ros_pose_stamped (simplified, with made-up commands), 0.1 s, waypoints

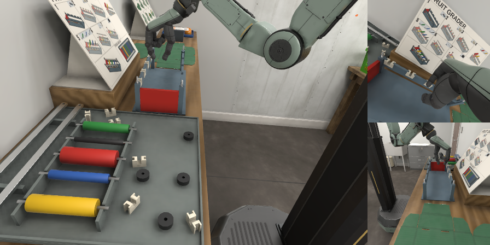R 557 -319 1004, 1 0 -100, 99 -14 1, 11, tips 19 34 148, 21 77 150, 8 52 89, -13 48 80. Base. Camera 485 516 1268, -4 -83 -55, -100 0 8
pose: {position: {x: 0.5570, y: -0.3192, z: 1.0037}, orientation: {x: 0.756, y: 0.655, z: 0.002, w: 0.002}}
gripper: {position: 0.0111}
thumb: {thumb_x: 0.0191, thumb_y: 0.0344, thumb_z: 0.1483}
index: {index_x: 0.0207, index_y: 0.0772, index_z: 0.1503}
middle: {middle_x: 0.0082, middle_y: 0.0521, middle_z: 0.0890}
ring: {ring_x: -0.0133, ring_y: 0.0482, ring_z: 0.0798}
base: {forward: 0.0000, left: 0.0000, turn_left: 0.000}

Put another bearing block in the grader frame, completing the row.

pose: {position: {x: 0.5408, y: -0.2555, z: 0.9966}, orientation: {x: 0.770, y: 0.638, z: 0.004, w: -0.004}}
gripper: {position: 0.0121}
thumb: {thumb_x: 0.0190, thumb_y: 0.0345, thumb_z: 0.1483}
index: {index_x: 0.0212, index_y: 0.0780, index_z: 0.1503}
middle: {middle_x: 0.0082, middle_y: 0.0523, middle_z: 0.0894}
ring: {ring_x: -0.0134, ring_y: 0.0482, ring_z: 0.0792}
base: {forward: 0.0008, left: 0.0000, turn_left: 0.000}
